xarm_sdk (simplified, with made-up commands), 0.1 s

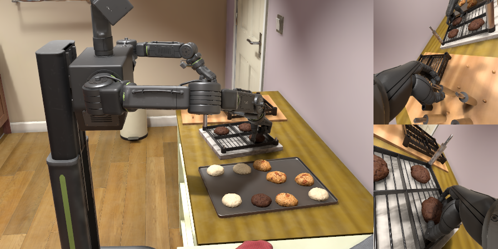R 592 37 887, 1 0 -100, 58 81 0, 32, tips 12 9 92, 12 70 93, 5 38 53, -8 36 47, -18 35 43. L 424 393 955, 0 0 -100, -90 43 0, 26, tips 13 -20 104, 20 -58 105, 6 -59 105, -8 -34 55, -18 -33 50. Camera 319 -1362 1551, 0 92 -39, 100 -1 -1
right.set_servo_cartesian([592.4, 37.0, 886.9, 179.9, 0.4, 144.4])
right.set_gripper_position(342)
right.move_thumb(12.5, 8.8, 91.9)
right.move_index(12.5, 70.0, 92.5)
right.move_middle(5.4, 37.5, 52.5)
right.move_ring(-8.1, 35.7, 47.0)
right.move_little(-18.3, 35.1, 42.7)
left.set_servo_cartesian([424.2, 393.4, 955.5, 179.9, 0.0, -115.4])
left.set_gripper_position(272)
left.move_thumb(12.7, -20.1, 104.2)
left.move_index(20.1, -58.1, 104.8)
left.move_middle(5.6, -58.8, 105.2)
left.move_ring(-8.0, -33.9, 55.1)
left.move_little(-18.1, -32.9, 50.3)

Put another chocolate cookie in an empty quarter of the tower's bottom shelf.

right.set_servo_cartesian([592.2, 36.8, 886.5, 179.9, 0.4, 144.4])
right.set_gripper_position(185)
right.move_thumb(12.6, 14.6, 91.1)
right.move_index(13.1, 64.2, 91.7)
right.move_middle(5.4, 37.6, 53.3)
right.move_ring(-8.1, 35.8, 46.7)
right.move_little(-18.0, 35.1, 42.8)
left.set_servo_cartesian([423.5, 393.0, 942.7, 180.0, 0.1, -115.4])
left.move_thumb(12.9, -20.7, 104.2)
left.move_index(20.1, -57.4, 104.8)
left.move_middle(5.6, -59.2, 105.1)
left.move_ring(-8.0, -33.9, 55.2)
left.move_little(-18.0, -32.9, 50.4)
